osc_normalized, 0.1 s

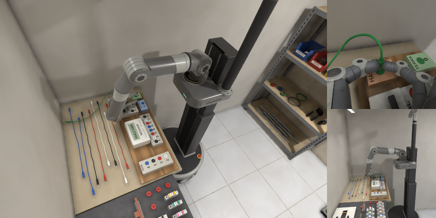R 473 -271 941, -32 -85 -41, -94 33 6, 4, tips 0 -16 158, 30 126 156, 0 11 160, -30 126 156. Base. Camera 661 668 1952, -34 -55 -76, -90 42 11

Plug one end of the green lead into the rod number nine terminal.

[0.001, 0.001, -0.008, 0.000, 0.000, 0.000, 1.00, 0.000, 0.000, 0.000, 0.000, 0.000, 0.000, 0.000, 0.000, 0.000, 0.000, 0.000, 0.000, 0.000, 0.000, 0.000]
